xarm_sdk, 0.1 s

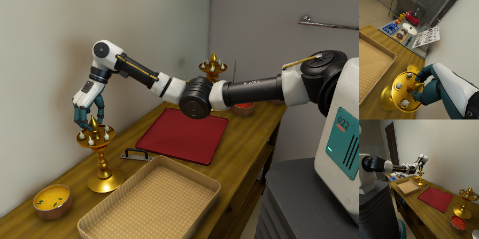R 611 -416 253, 0 0 -100, 73 68 0, 26, tips 15 27 125, 24 68 125, 6 67 125, -10 40 66, -21 39 59. Base. Camera 420 342 728, -10 -84 -54, -99 13 -2
arm.set_servo_cartesian([610.9, -416.1, 252.6, -179.9, 0.1, 132.8])
arm.set_gripper_position(228)
arm.move_thumb(15.4, 26.8, 124.7)
arm.move_index(24.1, 67.9, 125.2)
arm.move_middle(6.1, 67.2, 125.4)
arm.move_ring(-10.0, 40.1, 65.8)
arm.move_little(-21.2, 39.2, 59.5)
base.move(0.0, 0.0, 0.0)

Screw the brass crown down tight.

arm.set_servo_cartesian([611.8, -414.2, 252.4, -179.9, 0.0, 127.8])
arm.set_gripper_position(70)
arm.move_thumb(16.4, 44.8, 119.7)
arm.move_index(23.1, 58.9, 123.2)
arm.move_middle(6.1, 57.2, 122.4)
arm.move_ring(-9.9, 40.1, 62.8)
arm.move_little(-21.2, 39.2, 56.5)
